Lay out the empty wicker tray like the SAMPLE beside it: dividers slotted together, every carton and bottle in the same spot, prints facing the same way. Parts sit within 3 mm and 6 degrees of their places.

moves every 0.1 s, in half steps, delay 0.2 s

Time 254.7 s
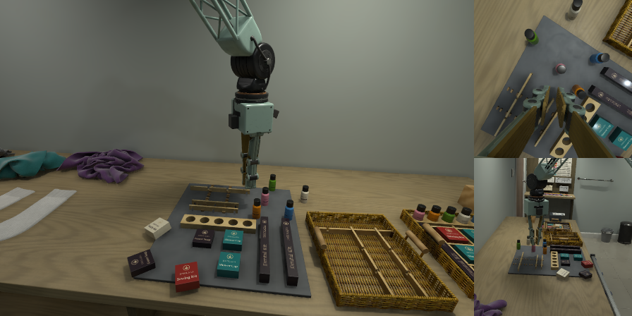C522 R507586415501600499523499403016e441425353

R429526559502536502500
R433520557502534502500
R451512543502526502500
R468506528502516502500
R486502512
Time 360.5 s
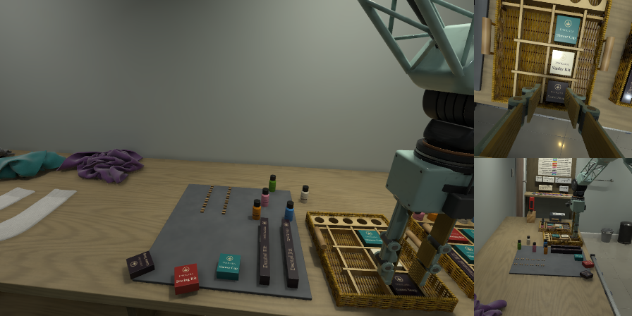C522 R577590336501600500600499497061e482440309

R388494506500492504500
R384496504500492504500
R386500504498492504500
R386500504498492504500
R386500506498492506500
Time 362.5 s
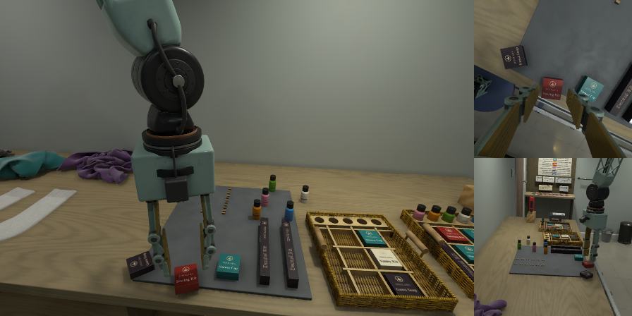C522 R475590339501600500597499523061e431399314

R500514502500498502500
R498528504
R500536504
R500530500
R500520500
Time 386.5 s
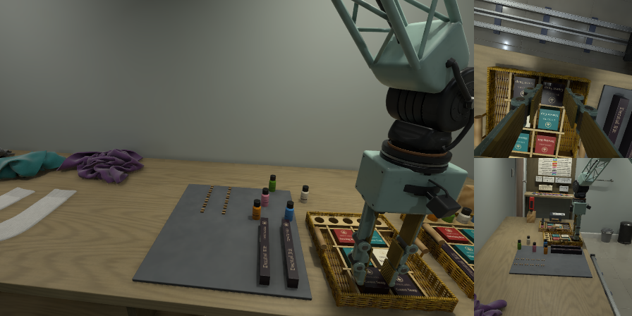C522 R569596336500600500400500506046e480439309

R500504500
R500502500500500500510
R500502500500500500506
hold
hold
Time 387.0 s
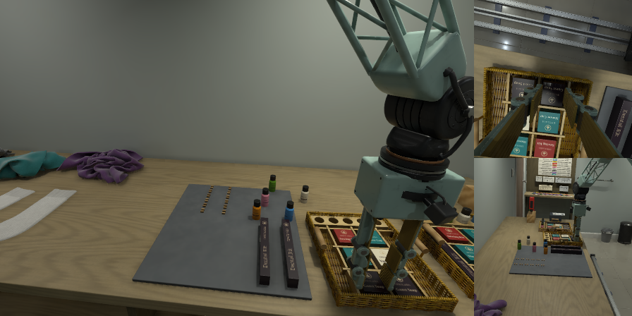C522 R569598336500600500400500506046e481439310

hold
hold
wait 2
R496484502
R486466506500500500481
R466444517
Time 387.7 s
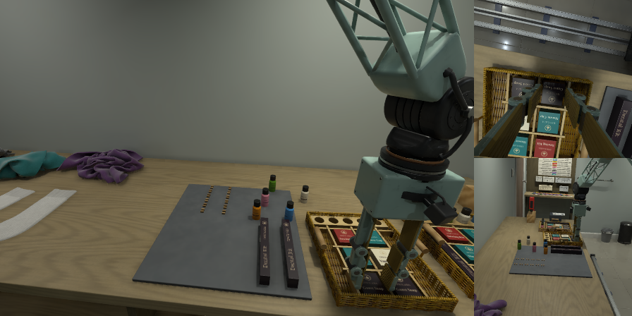C522 R569598336500600500400500506052e480439310

R444436527500502500500
R425446535498504500500
R413466541498504502500
R405488545500504504500
R403500543500504504500
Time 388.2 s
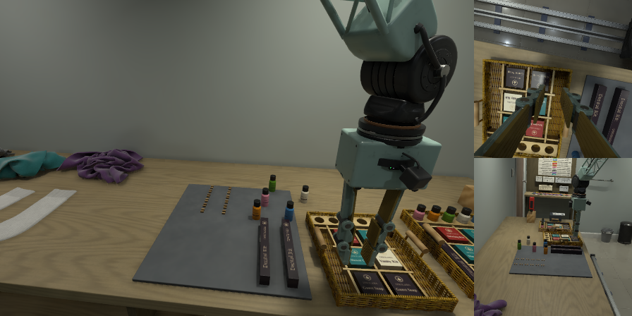C522 R553584344502600500400502508033e466424313

R413514541500504504500
R429526537500504504500
R454530521
R476528510
R494518502
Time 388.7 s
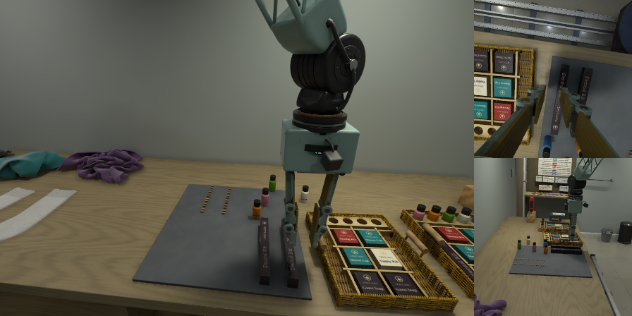C522 R534586353502600500401502511033e457418319

R498508500
hold
hold
R498512500
R496524498500502502500
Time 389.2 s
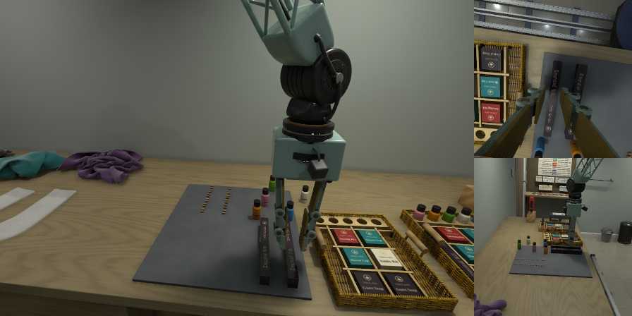C522 R532590354501600500401501511033e458419320

R498530498
R500526500
R500518500
R500512500
hold
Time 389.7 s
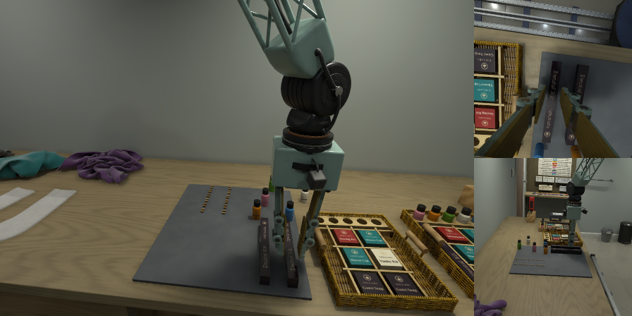C522 R532595354499600500401499512033e461423321

hold
hold
R500500500500500500481
hold
hold
hold
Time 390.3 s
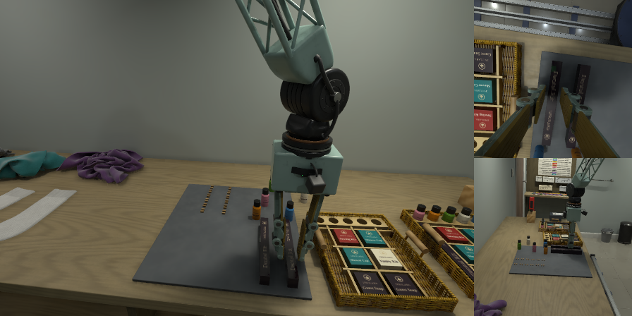C522 R532596354500600500401500512033e461423321

hold
hold
R500500500500500500493
hold
R500500500500500500504
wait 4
R500482500
R504462500
R520436498500500498500
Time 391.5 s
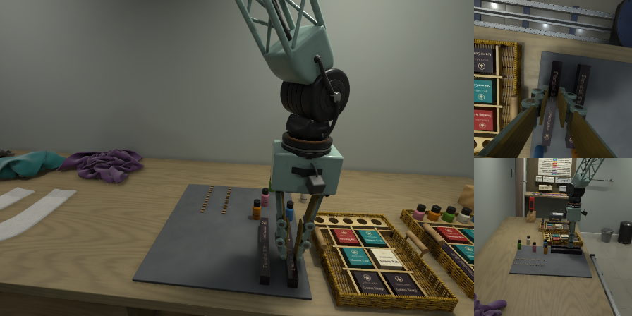C522 R532596354500600500401500512019e461422321

R544424493500498496500
R572430489498498494500
R594454487498498492500
R608484488498496490500
R612496486498496486500
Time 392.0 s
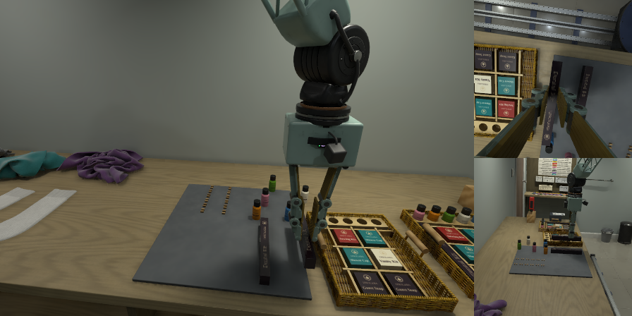C522 R546579352504600500401504511019e459419316

R614502486500496484500
R614504486500496482500
R614504484500498482500
R614504484500498482500
R610504486500496484500
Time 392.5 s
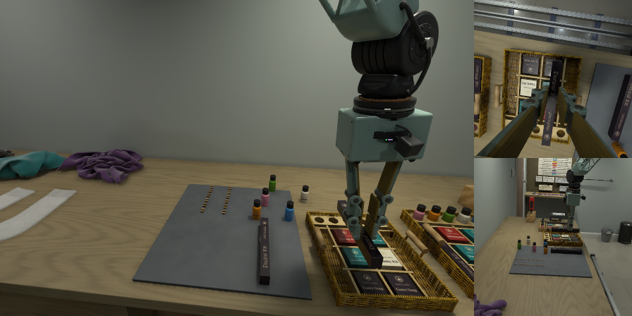C522 R572578348511599499401512507019e471430315

R600510489500496484500
R574530491500498486500
R544548493
R520548498
R506538500
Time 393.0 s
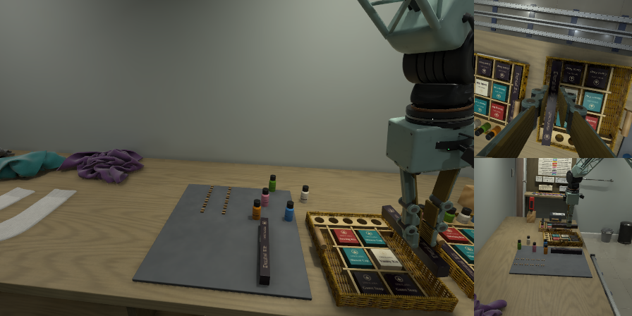C522 R596582345520598499402520505019e482443314

R500520502
hold
hold
hold
hold
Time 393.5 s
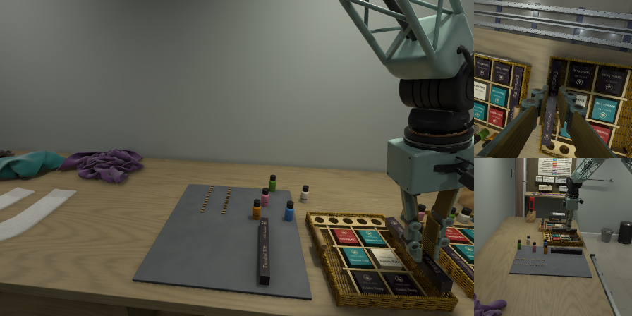C522 R598588345522597499403522505019e483444314

R500504500
R500506500
R500510500
R498510500498498498500
R500512500
R500510500
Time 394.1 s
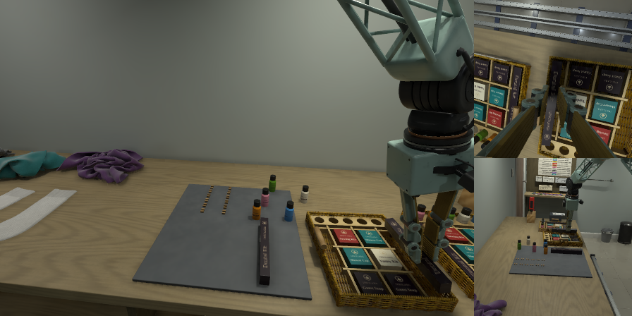C522 R598590345522598499403522505019e484445315

R500512500
R500512500
R500510500
R500510500
R500510500
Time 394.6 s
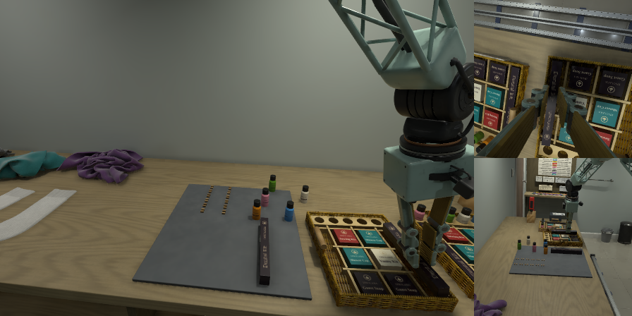C522 R598593345523597498403523504019e485447315

R500510502
R500508502
R502506500
R502504500
R500502500502500500510
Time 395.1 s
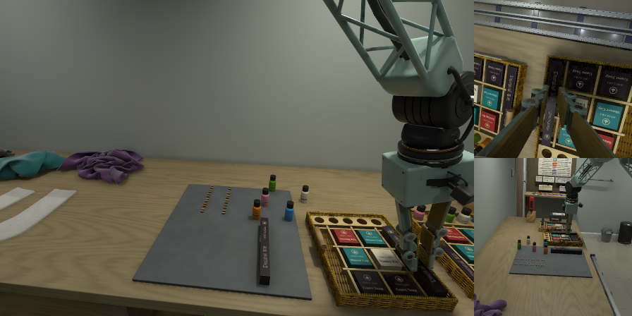C522 R598595345523597498403523504019e485448315

R498500500500500500506
hold
R500500502
hold
hold
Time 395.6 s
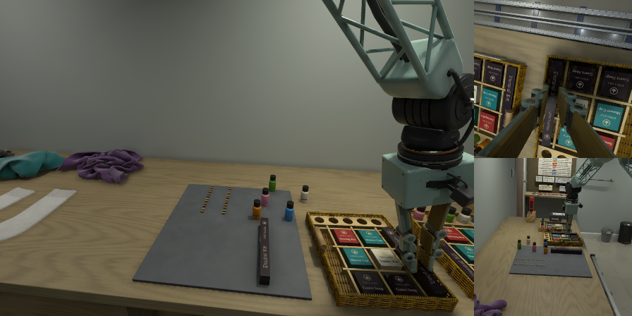C522 R598596345523597498403523504019e485448316

hold
hold
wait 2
R500486500
R500468500
R492446500
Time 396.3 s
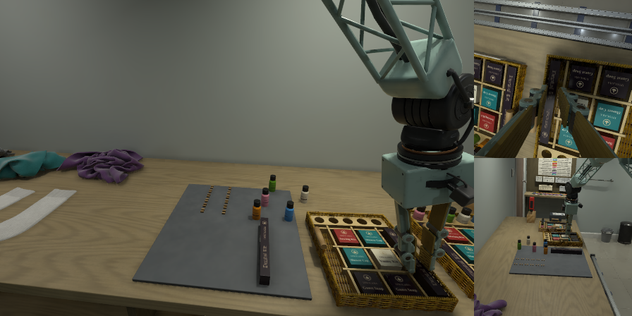C522 R598596345523597498403523504026e485448315

R482438502500502502507
R456450507500502506500
R430474509500502508500
R408492511500502508500
R398498514500502510500
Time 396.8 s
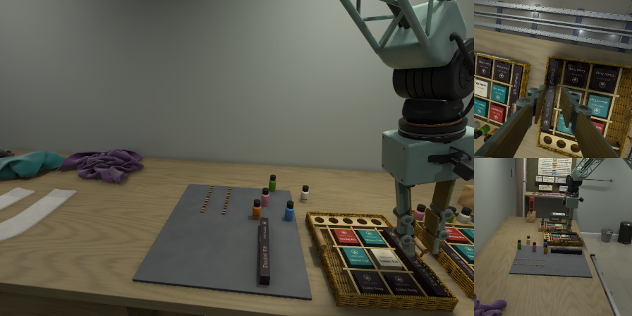C522 R592583346521598499402521505033e477437315

R394500514500502512500
R394502514500502514500
R394500514500504514500
R394502514500504514500
R394506514500502514500
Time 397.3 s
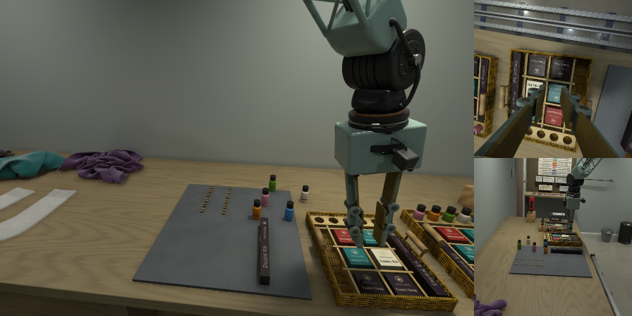C522 R564582350515599499401515507033e465424316

R394508514500502514500
R396516514500502514500
R398522514500502514500
R400526511500502514500
R406524511502502512500
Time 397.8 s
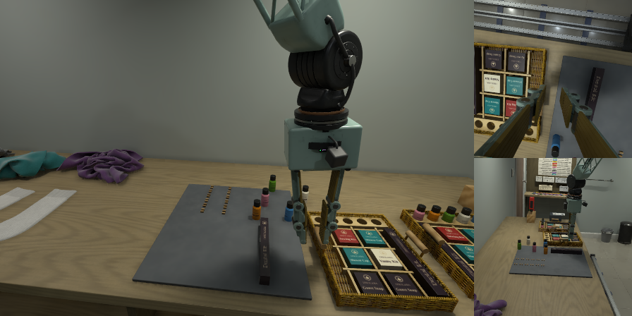C522 R534586353507600499401507510033e454416319

R428516509502502510500
R454512505500502510500
R478506504
hold
hold
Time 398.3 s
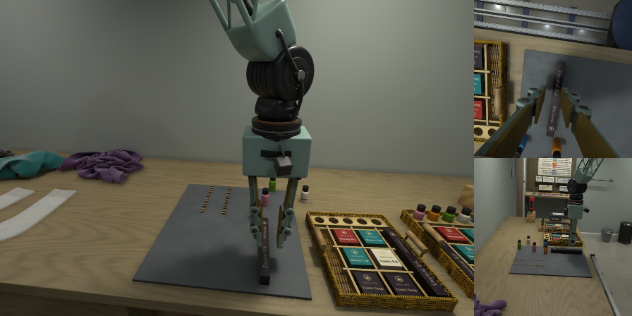C522 R518589355502600500401502511033e450414321

hold
R500514498
R498526498
R498532500
R498526500
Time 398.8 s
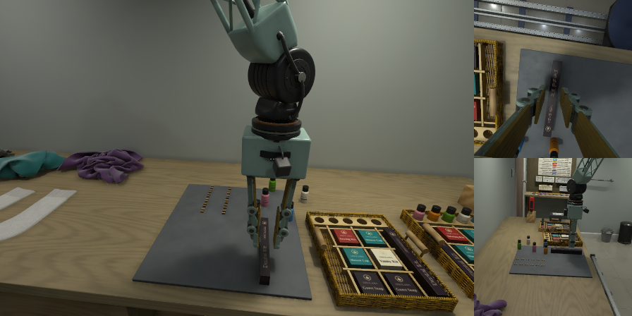C522 R517591355500600500401500511033e452415322

R500518500
R500510500
hold
hold
R500500500500500500481
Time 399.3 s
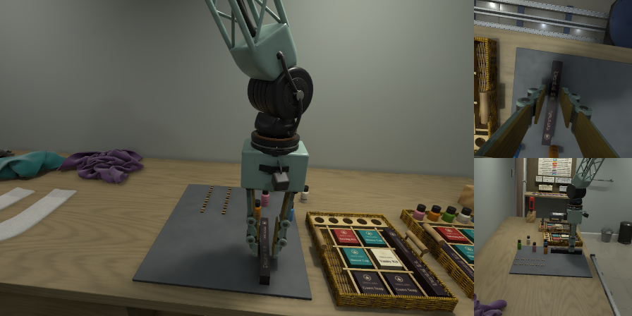C522 R517596355500600500401500511033e454418323

hold
hold
hold
hold
hold
R500500500500500500493
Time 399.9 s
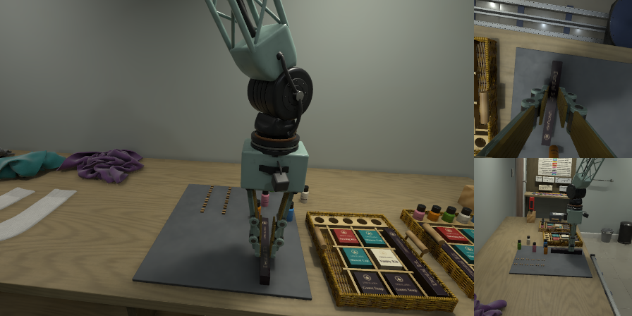C522 R517596355500600500401500511019e454418323

hold
R500500500500500500504
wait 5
R502484500
R506466498
R524440494502500504500
R550426491502498508500
R574430485502496514500
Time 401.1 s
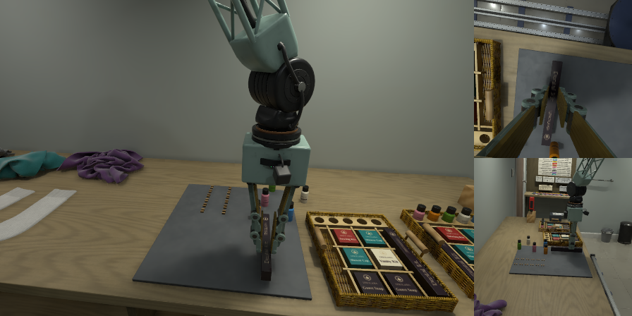C522 R521587355499600500401499511019e452415320

R590450483500496516500
R602476480500496518500
R606494480502496516500
R606508478502496514500
R594514481502496512500
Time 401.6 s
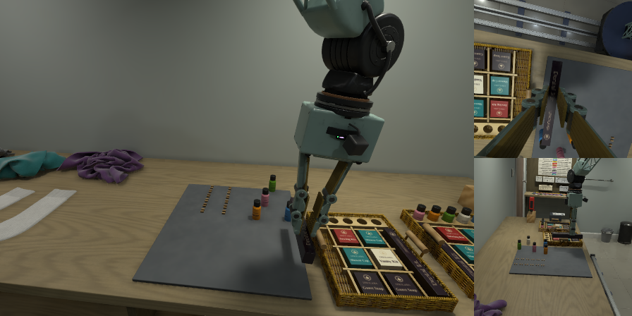C522 R543578350485599501401485507019e466425315

R568532487502496508500
R540550491
R518550496500500498500
R506534500
R500518500
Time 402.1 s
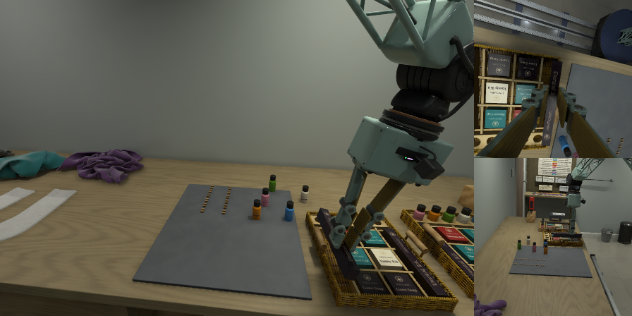C522 R558586347477597501403477505019e482443314

hold
R500500500
hold
hold
R500504500
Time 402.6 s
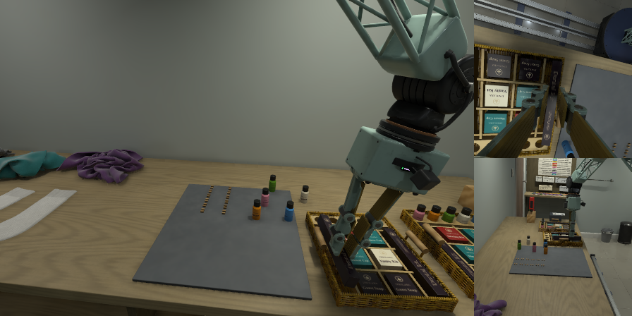C522 R558588347478598501403478505019e482443314

R500506500
R500510500
R500510500
R500512500
R500510500
R500512500
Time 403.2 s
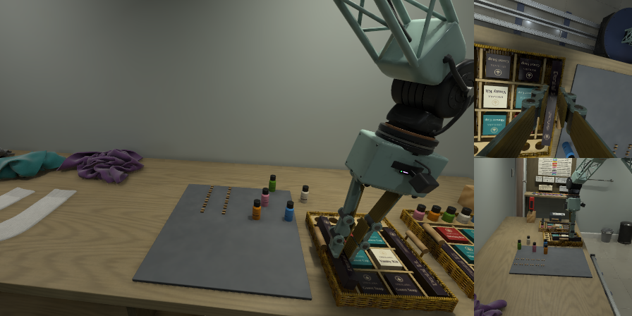C522 R558590347478597501403478505019e483444315

R500512500
R500512500
R500510500
R500510500
R498510500
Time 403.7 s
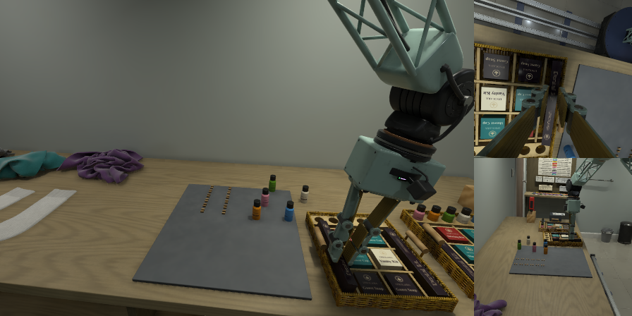C522 R558594347478597501403478505019e484445315

R498508500
R500506502
hold
R500502500500500500510
R500500500500500500506
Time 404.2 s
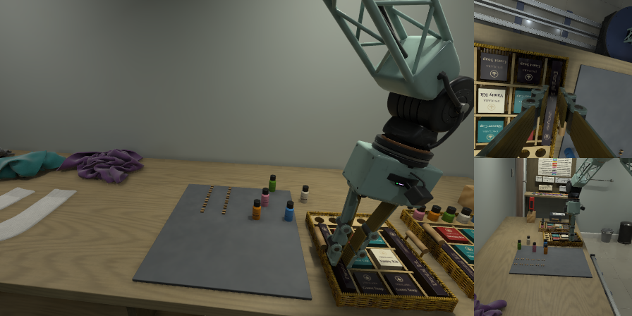C522 R558596348478597501403478505019e484446315

R500500500
hold
hold
hold
R500484500
R500466502
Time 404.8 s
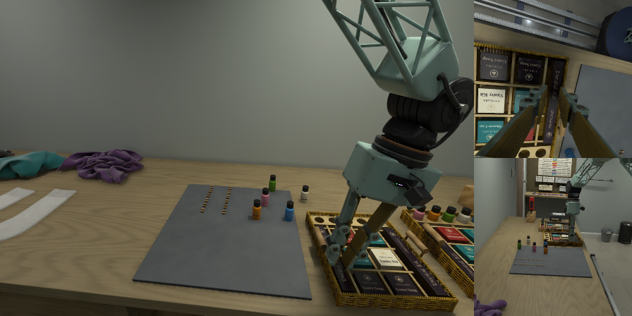C522 R558596348478597501403478505026e484446315

R496444506
R492436518500500498505
R483446544500500494500
R473470570498500492500
R465492589498500488500
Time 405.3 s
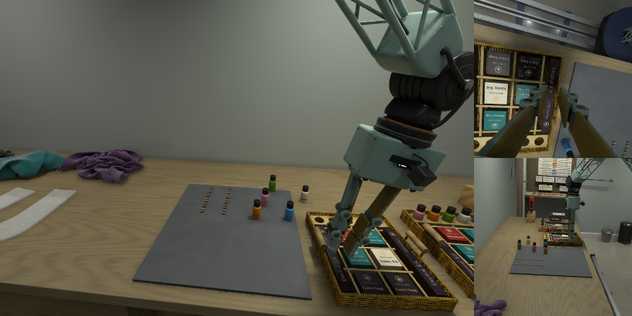C522 R557583350480598502402480505030e478438316

R463498597498500486500
R461498599500498486500
R461500601500498486500
R461498597500500486500
R465500593502500486500
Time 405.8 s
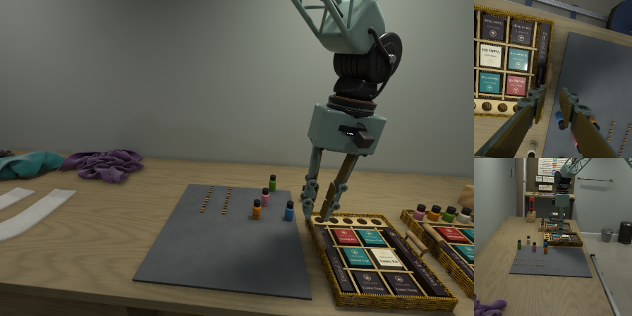C522 R547581375491600500401491504031e466432331

R475500568502500490500
R483498544502500494500
R492498520
R498500506
hold
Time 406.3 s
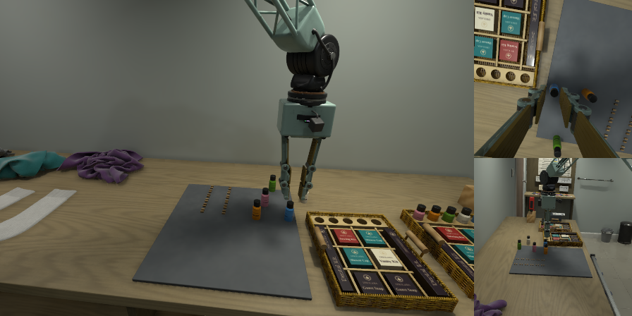C522 R540581393500600499400500505031e459430340

hold
R498516498
R496532498
R496542500
R498536500
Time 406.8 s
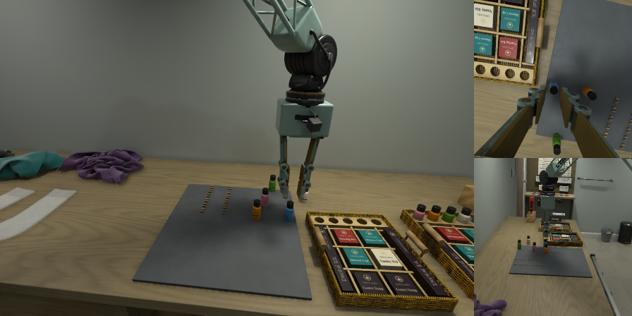C522 R540583393500600500400500504031e460432340

R500524500
R500514500
hold
hold
hold
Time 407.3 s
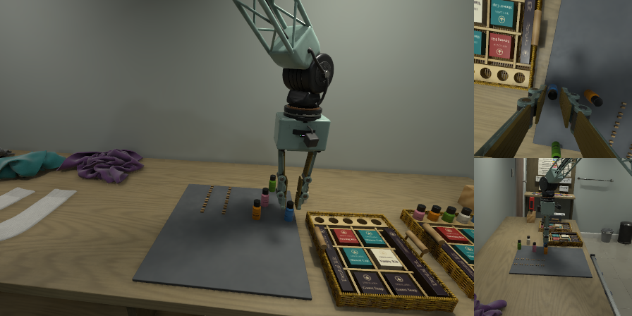C522 R539590393500600500400500505031e461434341

R500500500500500500482
hold
hold
hold
hold
hold
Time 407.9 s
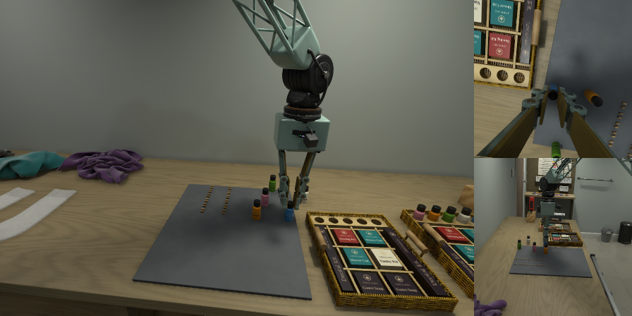C522 R539590393500600500400500505018e461434341

R500500500500500500492
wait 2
R502482500
R506464500500498500500
R516446498500488500500
R530446496500478500500
R542460493500470500500
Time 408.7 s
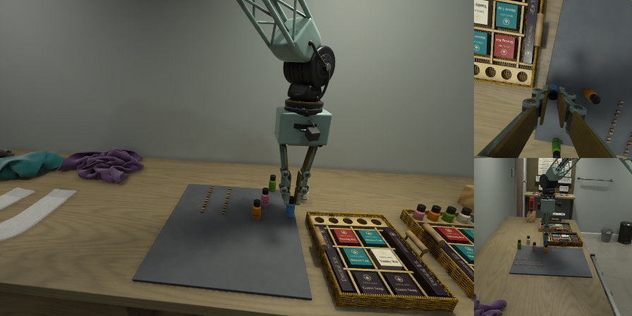C522 R541584393500600500400500501018e460431340

R552484493500464500500
R556500493500462500500
R556504493500462500500
R554502493500460498500
R554502493500460498500
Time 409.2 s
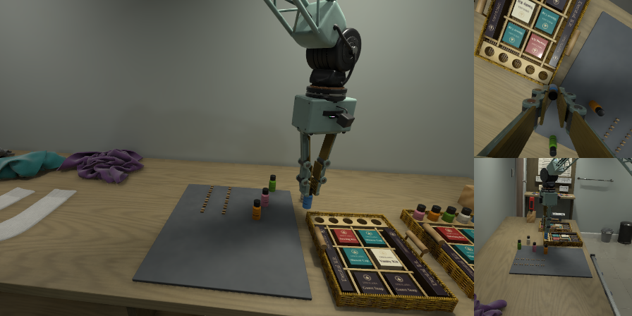C522 R556578391499600500406499465018e466437338

R554502493500462498500
R556500493502462498500
R556502493502462498500
R554500493502462498500
R554504493500462498500
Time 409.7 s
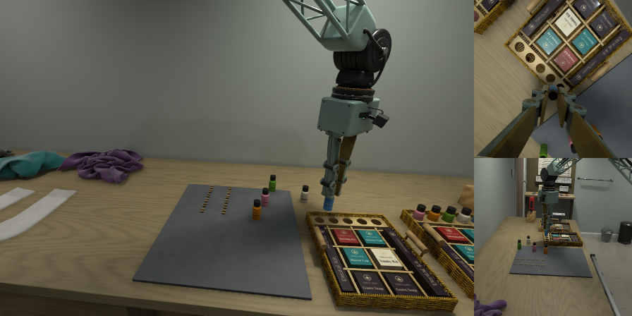C522 R569578389499600500423499436018e475447337

R554502491500462498500
R554502493500462496500
R554500493502462496500
R554500495502462498500
R556502493500462498500
